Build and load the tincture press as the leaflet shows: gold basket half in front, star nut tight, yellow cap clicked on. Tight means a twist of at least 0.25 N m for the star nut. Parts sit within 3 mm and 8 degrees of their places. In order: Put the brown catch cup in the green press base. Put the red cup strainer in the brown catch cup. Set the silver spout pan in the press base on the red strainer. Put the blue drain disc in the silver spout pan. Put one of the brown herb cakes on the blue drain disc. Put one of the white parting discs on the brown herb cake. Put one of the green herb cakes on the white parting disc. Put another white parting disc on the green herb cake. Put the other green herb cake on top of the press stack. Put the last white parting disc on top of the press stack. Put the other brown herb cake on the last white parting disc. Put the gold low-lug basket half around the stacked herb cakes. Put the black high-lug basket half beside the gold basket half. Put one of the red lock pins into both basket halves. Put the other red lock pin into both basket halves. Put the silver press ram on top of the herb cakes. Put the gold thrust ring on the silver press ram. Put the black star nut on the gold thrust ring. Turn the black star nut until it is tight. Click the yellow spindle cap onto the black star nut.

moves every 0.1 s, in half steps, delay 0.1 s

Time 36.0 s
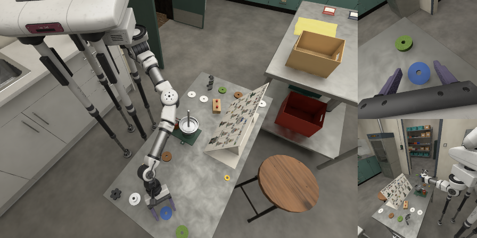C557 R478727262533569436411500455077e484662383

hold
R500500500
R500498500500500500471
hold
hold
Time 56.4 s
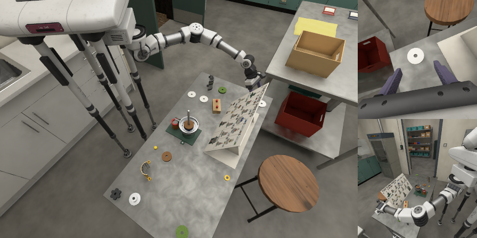C557 R626717430545581462435500424077e524645491

R549524459497478495500
R525512474498488496500
hold
hold
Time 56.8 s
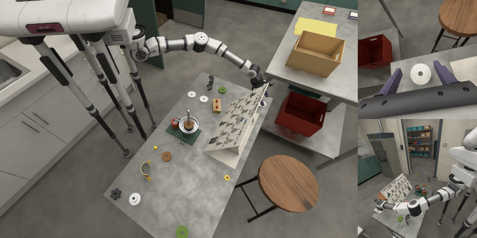C557 R635721424551579467445500416077e527648481

hold
hold
hold
R495512503
R487526506
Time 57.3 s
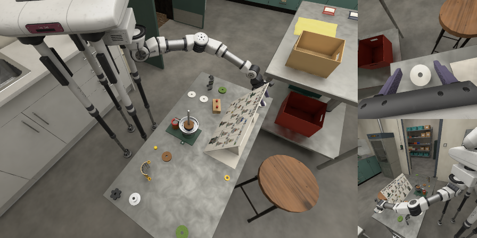C557 R635721423552579466445500416077e527648482

R489536505
R496536502
R499524498
R500508500500498500500
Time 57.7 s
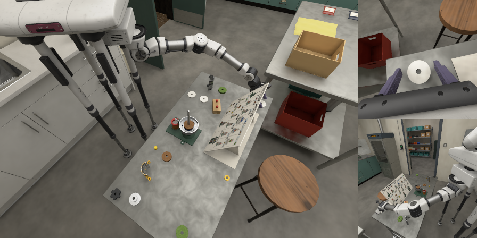C557 R633728424551579466445500416077e527651482

hold
R500500500500500500471
hold
hold
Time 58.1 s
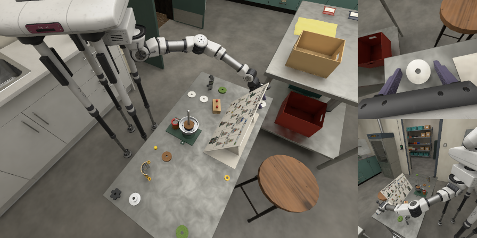C557 R633729424552579467446500416077e527651482

hold
hold
hold
hold
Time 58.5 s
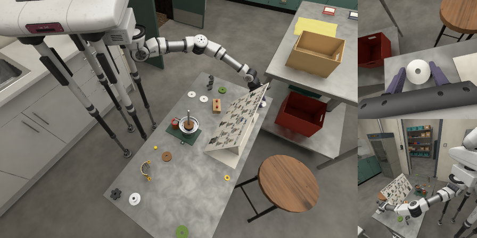C557 R633729424552579467446500416057e527651482

hold
R496484502
R490470507501502502500
R474462519504508503500
R455460531505514506500
R435452540506518508500
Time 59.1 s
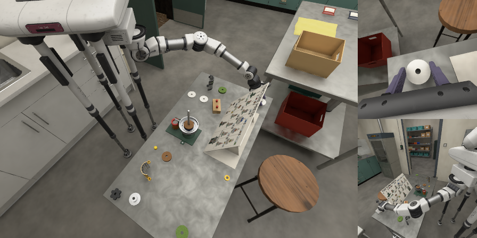C557 R630723426550580466443501418057e525645490

R423444542507522510500
R414440537507526510500e461442576
R409440528507526510500
R405442515506528508500
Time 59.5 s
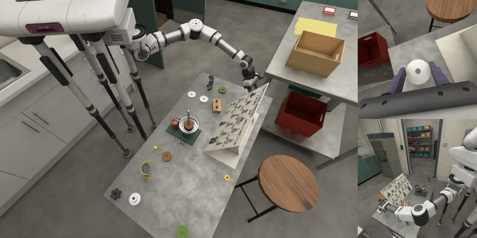C557 R614711435539584463431501428057e517633505

R403442502505530506500
R403444487505530506500
R403446478504530505500
R403450465502530504500
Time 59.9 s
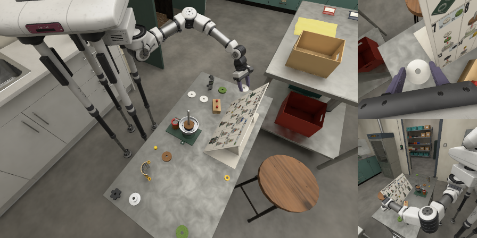C557 R594700434529587460418501443057e509623515

R406452457501530502500
R408454447501530502500
R412456443498530501500
R414458437497528499500
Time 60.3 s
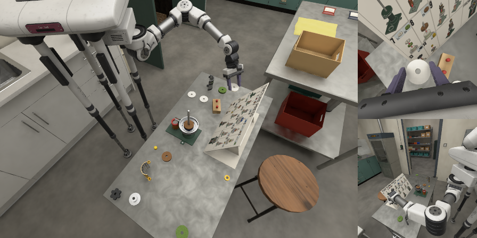C557 R575690425519588456408501461057e505617517

R415460435496528500500
R415460430496528500500
R417462429496528500500
R419464428496528500500
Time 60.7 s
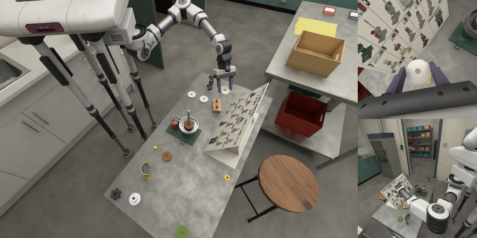C557 R558681411511586451402501480057e505614516

R420464427494528501500
R420462427492528502500
R420462427492528502500
R422462427491530500500e524496466
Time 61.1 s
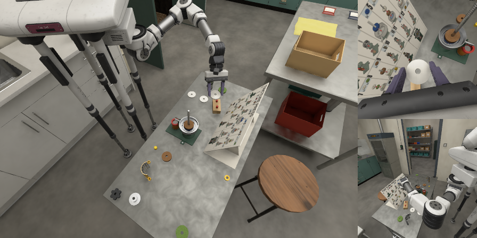C557 R541674397500584446400500499057e509614511

R420460427491530500500
R423460428492530502500
R426462434492528502500
R438468446492524502500
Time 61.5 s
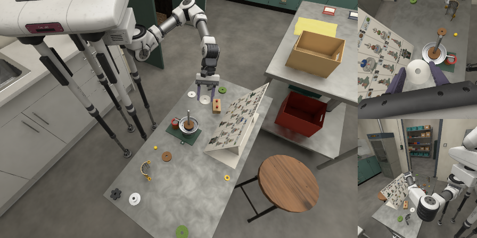C557 R525665381488581442402500520057e515613503

R452474461494518501500
R473486477496510502500
hold
hold
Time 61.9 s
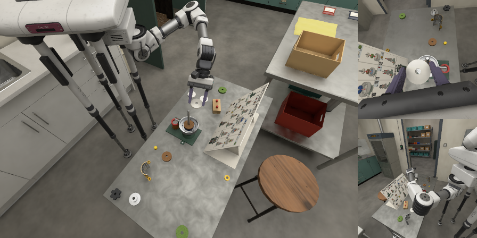C557 R517661374481579441405501531057e517614499

hold
R485500492
R467502483
R460504477
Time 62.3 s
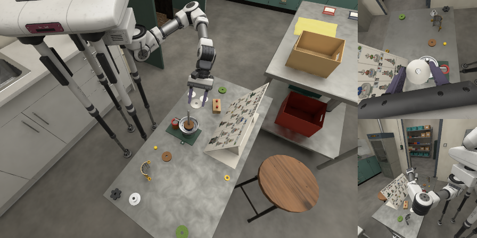C557 R515661373481579441405500531057e517613497

R465506479
R472512484
R481516489
R488522494
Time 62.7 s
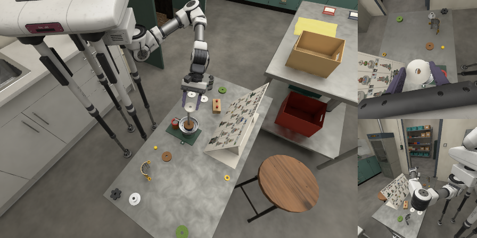C557 R508663369481579441405501531057e518610494

R497522499
R501524502
R501526502
R500538500
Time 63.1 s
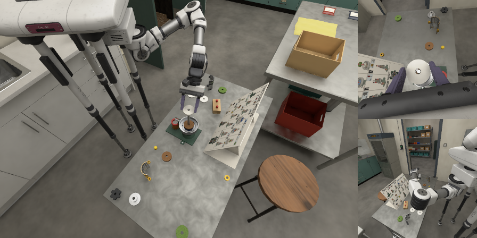C557 R507668369481579441405500531057e519612494

R502552499
R502566499
R502576499
R502582499
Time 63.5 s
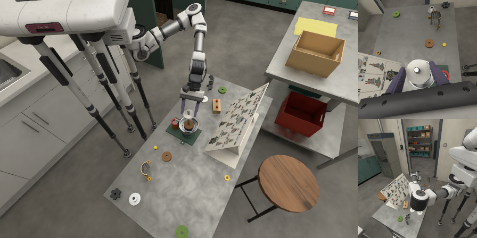C557 R507679369481579441405501531057e521616492

R502580499
R503568501
R503556501
R503542501
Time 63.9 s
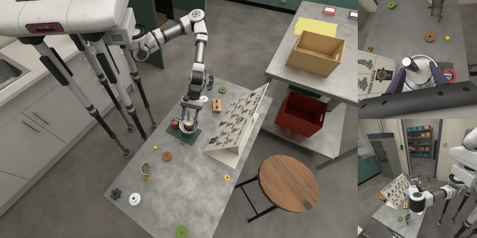C557 R507695369481579441405501531057e523622490

R502528499500498500514
R502514499500498500510
R502506499500500500500
hold
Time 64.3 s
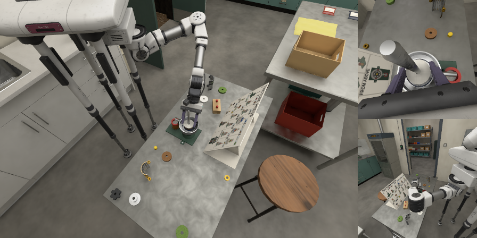C557 R507699369481578441405500530057e524623489

hold
hold
hold
hold
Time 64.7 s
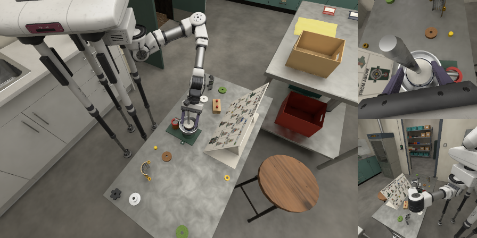C557 R507700369481579441405500531067e524623489

hold
R503484505
R506470513500502500510
R519470535498508501500
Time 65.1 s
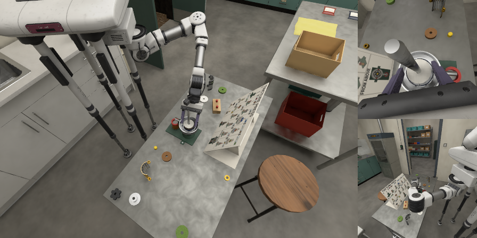C557 R508697370481579441405501531067e523623491

R533480559495512503500
R552490579495514503500
R561500588495514503500
R568510589496514502500
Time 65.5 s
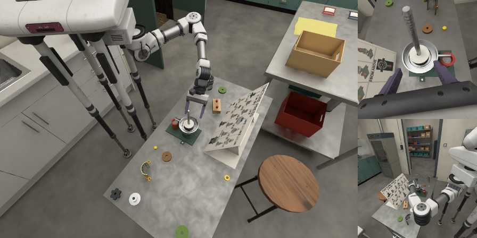C557 R517694385475576441408500540077e516633507

R571516588496512502500
R577522585496508502500
R578528582498506501500
R579532580
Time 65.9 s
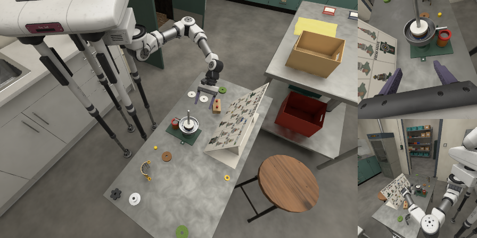C557 R533699403470575440411501545077e509643517

R579534580
R579536580
R579536580
R579534580502496499500e498510501
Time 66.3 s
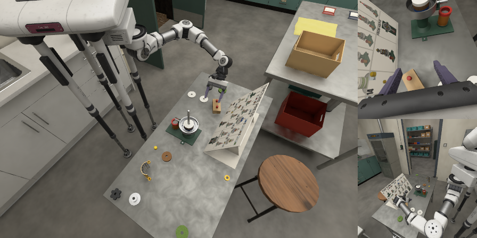C557 R549706419470575441411500546077e506649520

R578536582504494498500
R573536587505492497500
R567536588505490497500
R559536594505486497500
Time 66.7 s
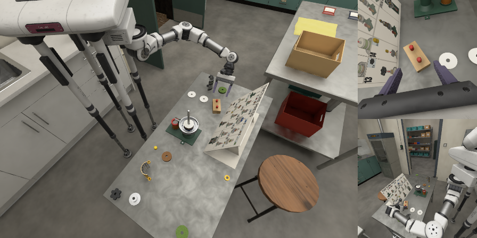C557 R564714437473576441409500541077e505652521

R548536595505484497500
R532532584505486497500
R518524565504488498500
R508512536502492499500
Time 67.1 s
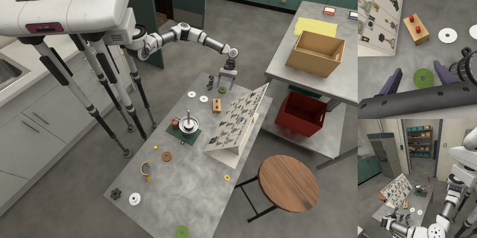C557 R571720454480579441405500532077e502654524

hold
R500500500
hold
R500502500
R496516500
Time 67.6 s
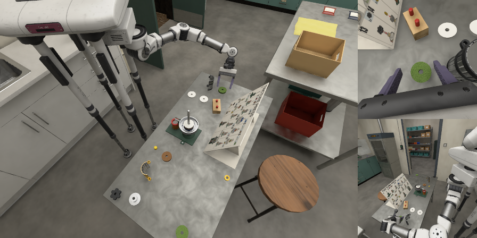C557 R571721456481579441405500531077e501654524

R492534502
R495540503
R498536501
R500522500
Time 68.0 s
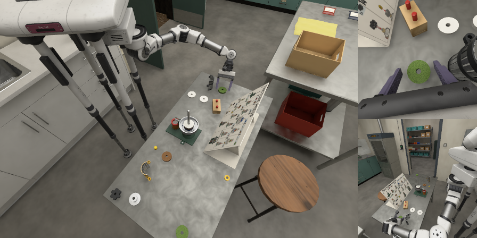C557 R570728456481579441405500531077e500658524

hold
hold
R500500500502500499471
R500500500
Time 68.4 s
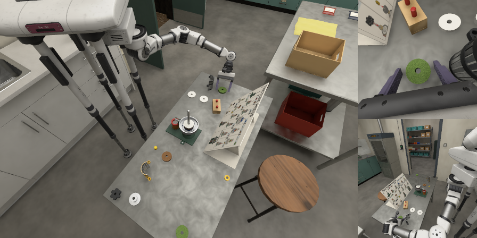C557 R570729456481579442405500531077e501658524

R500500500500500500500
hold
hold
hold
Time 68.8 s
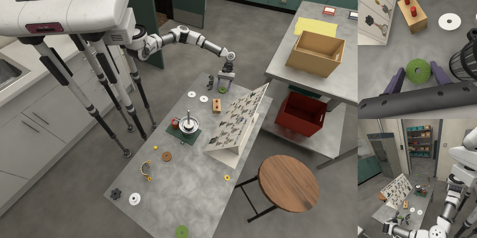C557 R570729456481579442405500531057e501658524

hold
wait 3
R498482496
R494462492
R483446475
